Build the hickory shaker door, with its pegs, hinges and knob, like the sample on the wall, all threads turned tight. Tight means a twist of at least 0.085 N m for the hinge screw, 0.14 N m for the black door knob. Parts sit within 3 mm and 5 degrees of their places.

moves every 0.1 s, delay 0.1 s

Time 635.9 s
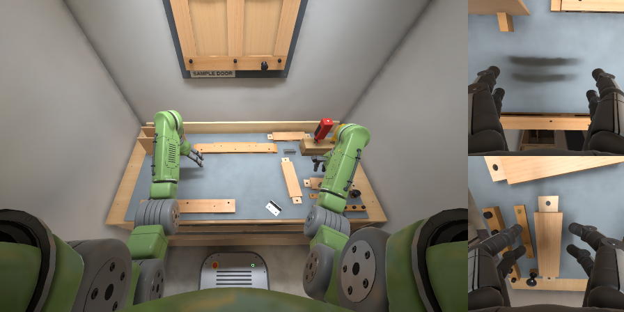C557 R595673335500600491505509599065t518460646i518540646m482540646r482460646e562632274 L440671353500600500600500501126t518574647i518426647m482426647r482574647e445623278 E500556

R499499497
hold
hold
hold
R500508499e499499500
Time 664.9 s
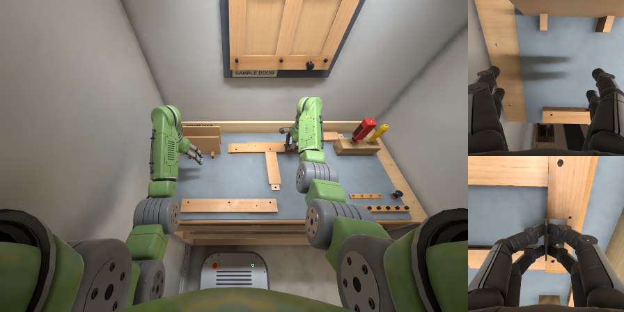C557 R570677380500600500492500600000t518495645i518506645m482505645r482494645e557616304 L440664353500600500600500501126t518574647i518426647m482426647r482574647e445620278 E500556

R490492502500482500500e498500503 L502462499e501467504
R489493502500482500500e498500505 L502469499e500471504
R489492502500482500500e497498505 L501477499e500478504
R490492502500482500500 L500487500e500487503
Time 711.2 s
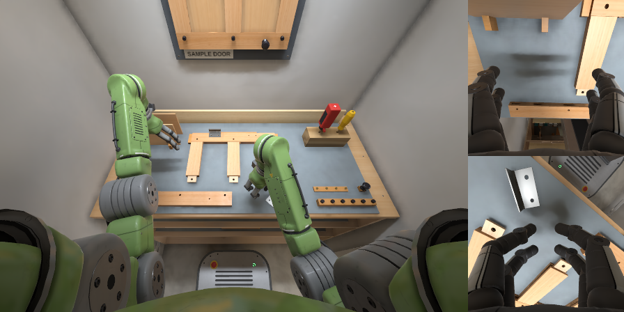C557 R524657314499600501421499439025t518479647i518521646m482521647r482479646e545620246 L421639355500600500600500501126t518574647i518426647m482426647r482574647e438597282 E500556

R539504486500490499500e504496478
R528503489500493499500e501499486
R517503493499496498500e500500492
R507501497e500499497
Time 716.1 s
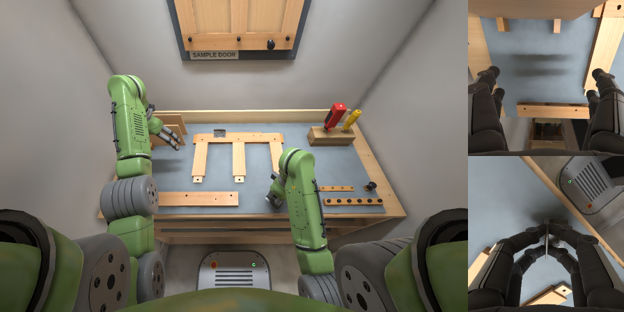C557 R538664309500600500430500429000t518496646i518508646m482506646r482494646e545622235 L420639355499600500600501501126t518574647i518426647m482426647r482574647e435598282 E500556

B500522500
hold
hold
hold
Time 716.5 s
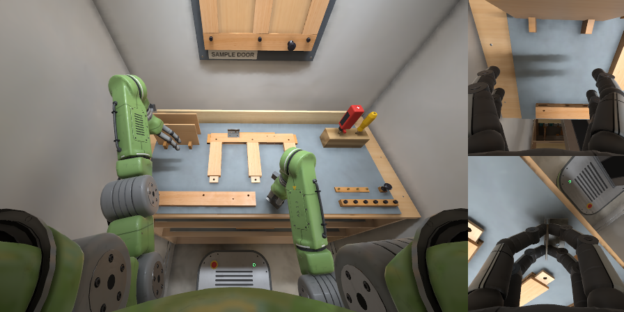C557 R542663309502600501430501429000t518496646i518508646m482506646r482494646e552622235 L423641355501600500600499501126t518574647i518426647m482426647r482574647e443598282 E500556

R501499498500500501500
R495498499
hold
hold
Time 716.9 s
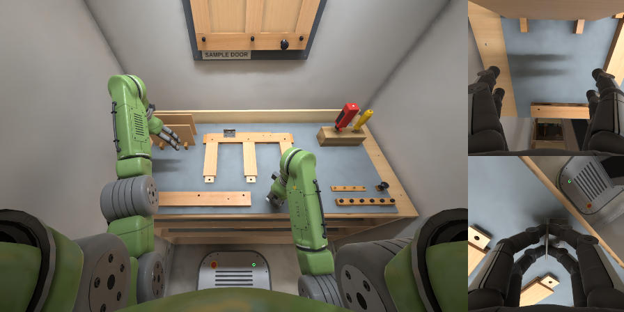C557 R539664309499600500430500429000t518496646i518508646m482506646r482494646e546622235 L420639355499600500600501501126t518574647i518426647m482426647r482574647e437598282 E500556

hold
hold
hold
R501498507500498500500
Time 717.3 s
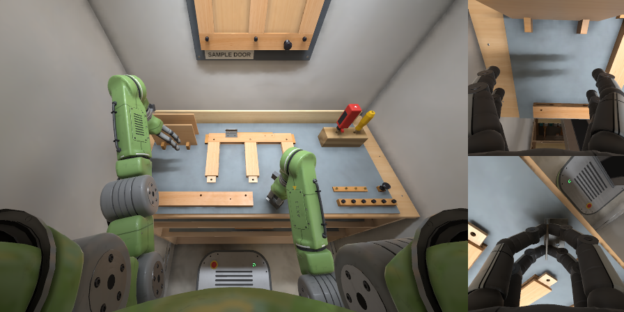C557 R540664309500600500430500429000t518496646i518508646m482506646r482494646e548622235 L421640355500600500600500501126t518574647i518426647m482426647r482574647e439598282 E500556

R499497517500495500500
R499495528500492500500t500528480i500459468m500459468
R500494537500490500500
R500493544501489500500
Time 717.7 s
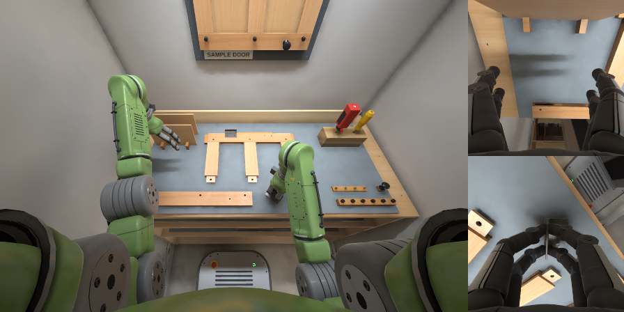C557 R540663316500600500435500424000t518496646i518508646m482506646r482494646e547621243 L421640355500600500600500501126t518574647i518426647m482426647r482574647e438598283 E500556

R501492548501488500500
R501492549501487500500
R500492548501487500500
R500492548501487500500
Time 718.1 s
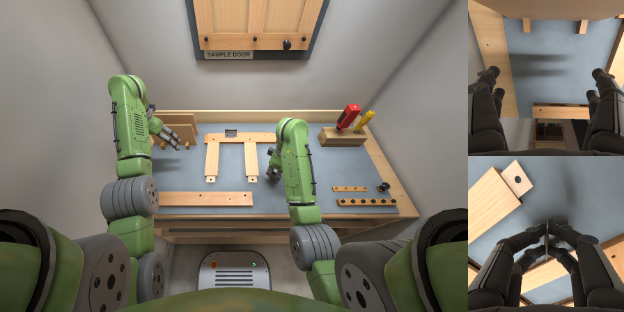C557 R540660337500600499449499414000t518496646i518508646m482506646r482494646e545617262 L421640355500600500600500501126t518574647i518426647m482426647r482574647e438598282 E500556

R500492549502487500500
R500492549502487500500
R500492549501487500500
R500492549501487500500
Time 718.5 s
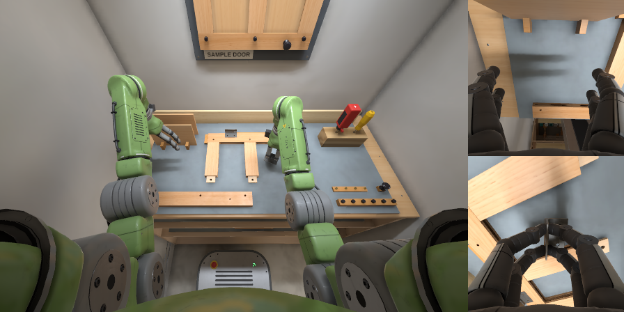C557 R540658355500600499465499406000t518496646i518508646m482506646r482494646e544611283 L421640355500600500600500501126t518574647i518426647m482426647r482574647e438598282 E500556

R500492549502487501500
R500492549502488501500
R500492548502488500500
R500493543502488500500
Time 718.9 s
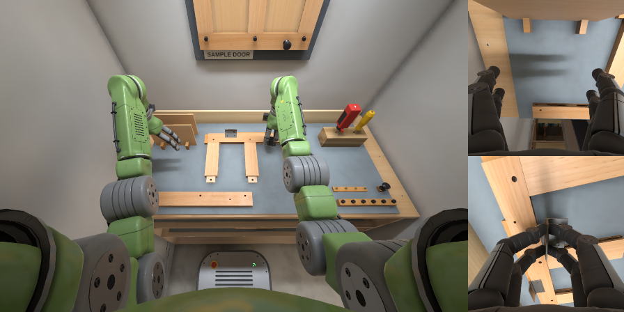C557 R539655377500600499484499401000t518496646i518508646m482506646r482494646e544601303 L421640354500600500600500501126t518574647i518426647m482426647r482574647e438598282 E500556

R500494536502490500500
R500500522502494500500
R500506509
R500506501
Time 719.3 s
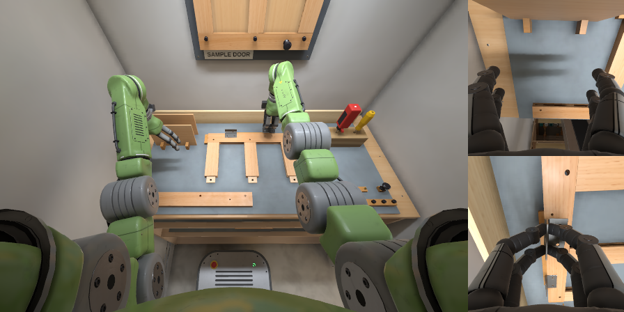C557 R539653395500600499500499400000t518496646i518508646m482506646r482494646e543588318 L421640354500600500600500501126t518574647i518426647m482426647r482574647e438598281 E500556

R501501499
hold
hold
hold
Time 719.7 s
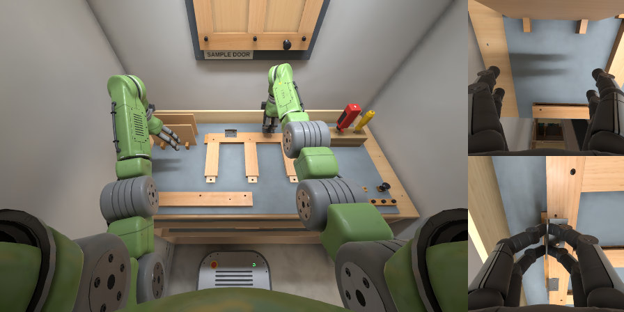C557 R539655396500600500500500400000t518496646i518508646m482506646r482494646e543588318 L421640354500600500600500501126t518574647i518426647m482426647r482574647e438598281 E500556

hold
hold
R499498498
hold
hold
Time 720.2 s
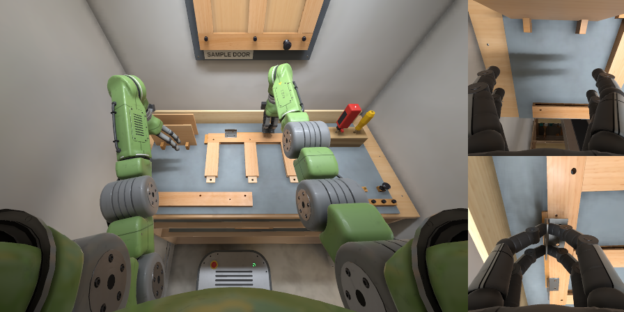C557 R539655396500600500500500400000t518496646i518508646m482506646r482494646e543588318 L421640354500600500600500501126t518574647i518426647m482426647r482574647e438598281 E500556

hold
R502507499500498500500
R504514499500496500500
R504516499499496500500
R504514500500497500500
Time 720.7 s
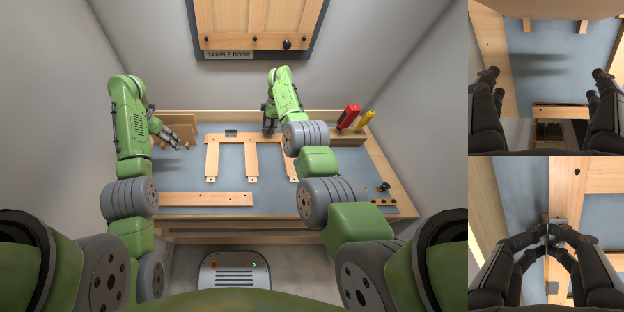C557 R539658396500600500503500400000t518496646i518508646m482506646r482494646e543589319 L421640354500600500600500501126t518574647i518426647m482426647r482574647e438598281 E500556

R502510499
R501507497
R498502497
R497500497
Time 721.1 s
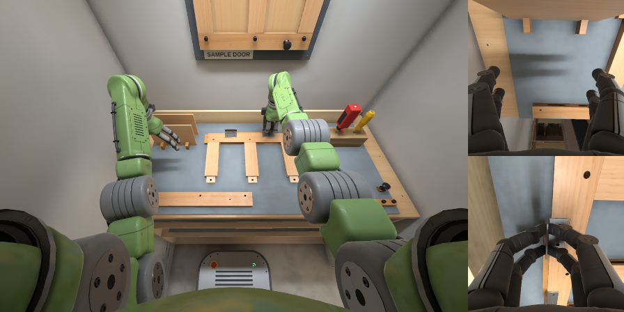C557 R540663397500600500506500400000t518496646i518508646m482506646r482494646e544589320 L421640354500600500600500501126t518574647i518426647m482426647r482574647e438598281 E500556

R499500497
R502500497
R504500497
R504500497
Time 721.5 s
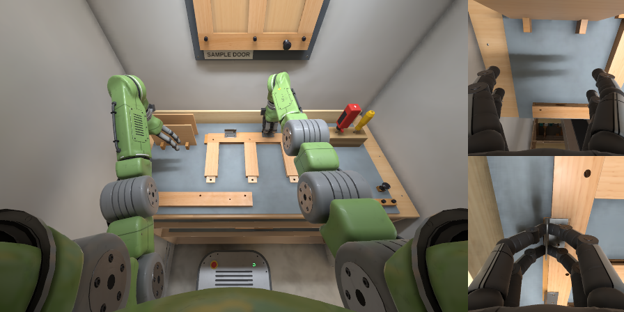C557 R540663397500600500506500400000t518496646i518508646m482506646r482494646e543589320 L421640354500600500600500501126t518574647i518426647m482426647r482574647e438598281 E500556

hold
R502500496
R501500496
R500500496t500522487i500467477m500467478r500532479
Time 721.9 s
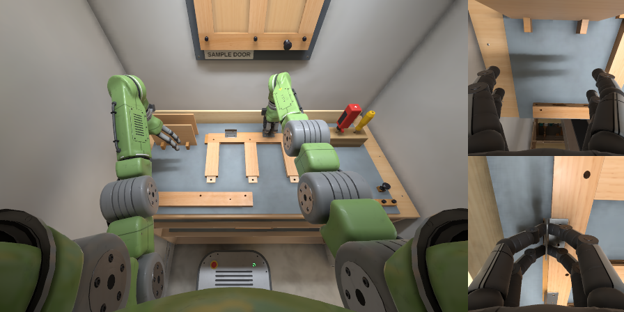C557 R541663397500600500506500400000t518496646i518508646m482506646r482494646e544589320 L421640354500600500600500501126t518574647i518426647m482426647r482574647e439598281 E500556

R499500496t500508496i500487494m500488494r500512494
Rt500499500i500500501m500501500r500500501
R500500497t500499500i500501500r500499500
Rt500499500i500502500m500501500r500499500
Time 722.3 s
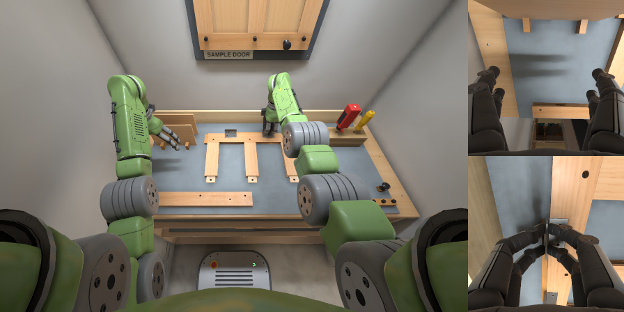C557 R540663397500600500506500400000t518494646i518509646m482507646r482492647e544590320 L421640354500600500600500501126t518574647i518426647m482426647r482574647e438598282 E500556

Rt500499499i500502499m500502500r500499499
Rt500494500i500505500m500505500r500495500
Rt500487500i500511500m500511500r500489500
Rt500489500i500509500m500509500r500490500
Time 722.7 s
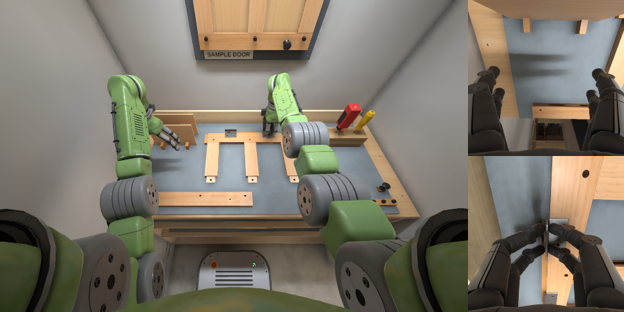C557 R540664396500600500506500400007t518490646i518513646m482511646r482489646e544590319 L421640354500600500600500501126t518574647i518426647m482426647r482574647e438598281 E500556

Rt500494500i500504500r500494500
hold
hold
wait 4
R500498496
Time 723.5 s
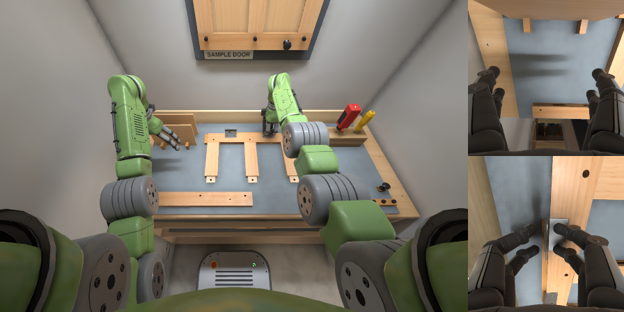C557 R540664396500600500506500400021t518481646i518519646m482519646r482481646e544590319 L421640354500600500600500501126t518574647i518426647m482426647r482574647e438598281 E500556

hold
hold
hold
R500488497 L501505488
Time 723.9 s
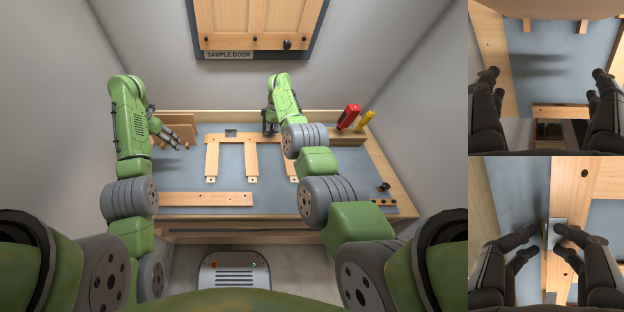C557 R540663396500600500506500400021t518481646i518519646m482519646r482481646e544591319 L421640354500600500600500501126t518574647i518426647m482426647r482574647e438598281 E500556

R498479494t500496500i500504500m500504500r500496500 L501511476
R487481482t500491500i500510500m500510500r500491500 L502516465
R475490468t500486500i500515500m500514500r500486500e489519476 L503519459e506524466
R468495460t500484500i500517500m500517500r500483500e486521469 L502518462e506525471
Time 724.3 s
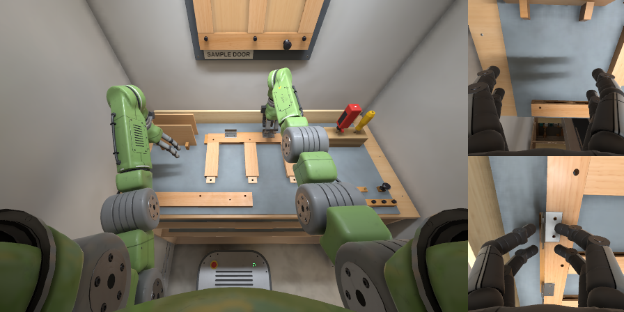C557 R538657393500600500506500400029t518477646i518522646m482522646r482478646e542593315 L421644345500600500600500501126t518574647i518426647m482426647r482574647e440602272 E500556

R465497458499501500500t500483500i500518500m500518500r500481500 L501514471e504519479
R464500459t500487500i500514500m500514500r500486500 L501508485
R464500460m500509500r500491500
R465500460
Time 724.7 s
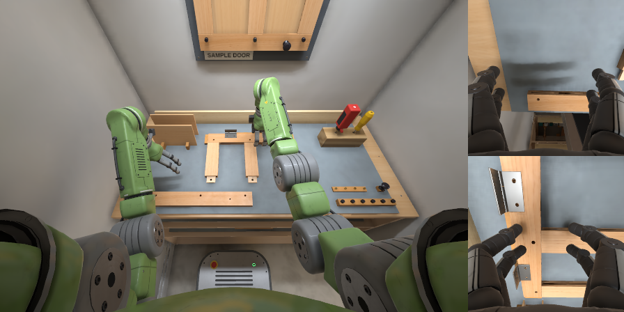C557 R523656377500600501505501400069t518457646i518542646m482542647r482458647e537603301 L422651334500600501600500501126t518574647i518426647m482426647r482574647e442611263 E500556

R465499459499501500500 L501499499
R464498458
R465498458
R465499459499501501500
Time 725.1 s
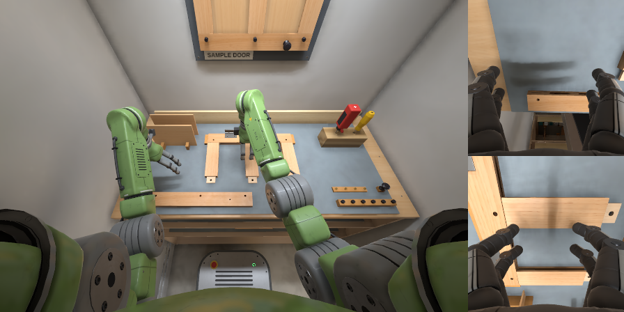C557 R510656361500600501504500400075t518454646i518546646m482546647r482454647e532609286 L422651334500600500600500501126t518574647i518426647m482426647r482574647e442611262 E500556

R464499459
R465499459
R465499460
R465499460499501500500
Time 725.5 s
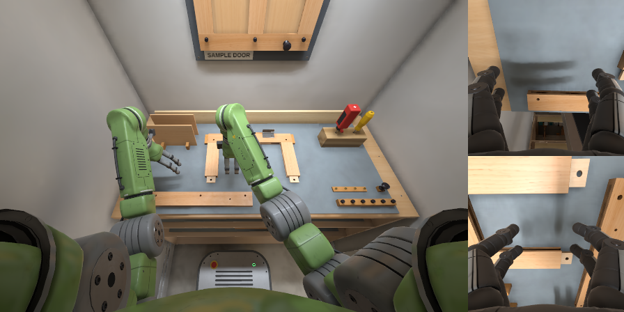C557 R493655342500600500503500400075t518454646i518546646m482546647r482454647e529612276 L422651334500600500600500501126t518574647i518426647m482426647r482574647e442611263 E500556

R465499459
R465498459
R466499460500501500500
R469499463
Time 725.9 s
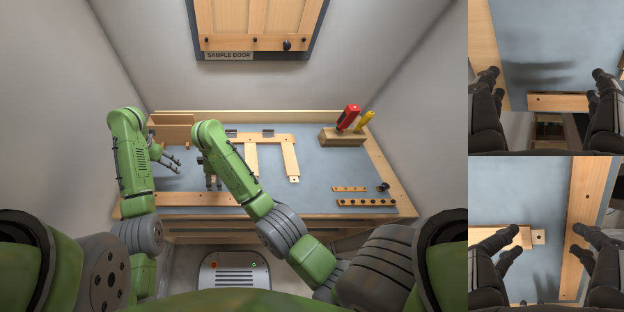C557 R477655324500600500502500400075t518454646i518546646m482546647r482454647e525614268 L422651334500600500600500501126t518574647i518426647m482426647r482574647e442611263 E500556

R473499467
R479498474
R486498483
R494499491
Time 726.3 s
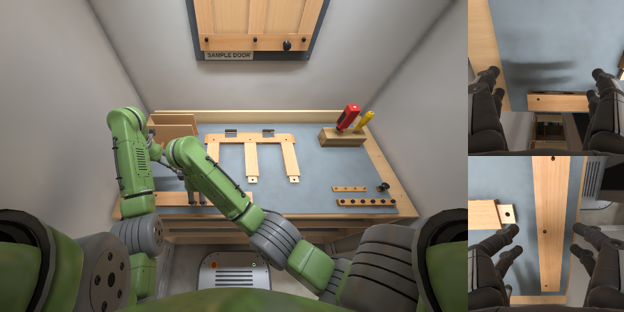C557 R466655311500600501501501400075t518454646i518546646m482546647r482454647e522615263 L422651334500600500600500501126t518574647i518426647m482426647r482574647e442611263 E500556

hold
hold
hold
hold
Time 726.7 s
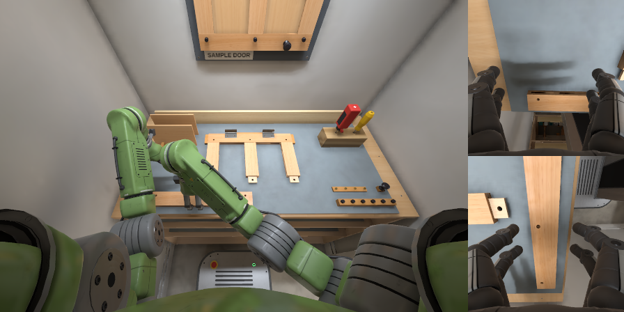C557 R463654308500600500501500400075t518454646i518546646m482546647r482454647e521615262 L422651334500600500600500501126t518574647i518426647m482426647r482574647e442611263 E500556

hold
R501500501 L500500499
hold
hold
hold
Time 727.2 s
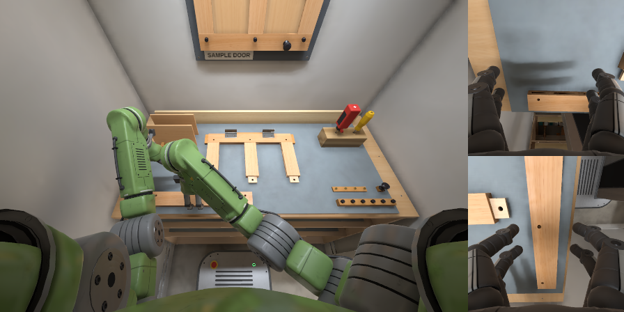C557 R463655309500600500501500400075t518454646i518546646m482546647r482454647e521615263 L422651334500600500600500501126t518574647i518426647m482426647r482574647e442611263 E500556

R502508499
R502518500
R501524500500501500500
R501524500
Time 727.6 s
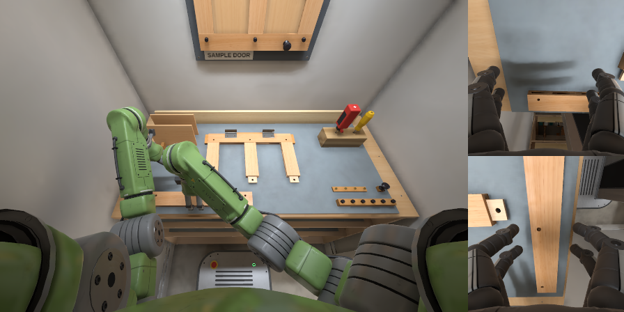C557 R463659309500600500501500400075t518454646i518546646m482546647r482454647e521617262 L422651334500600500600500501126t518574647i518426647m482426647r482574647e442611263 E500556

R501523500
R501520500
R501511500
R501503499
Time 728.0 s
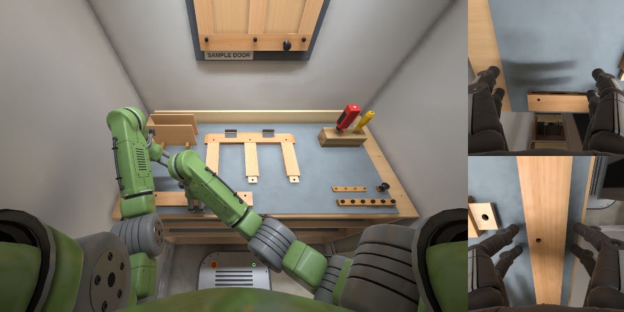C557 R463669309500600500500500400075t518454646i518546646m482546647r482454647e522623262 L422651334500600500600500501126t518574647i518426647m482426647r482574647e442611263 E500556

hold
Rt500503500i500497500m500497500r500503500
Rt500505500i500494500m500495500r500505500
Rt500505500m500495500r500505500
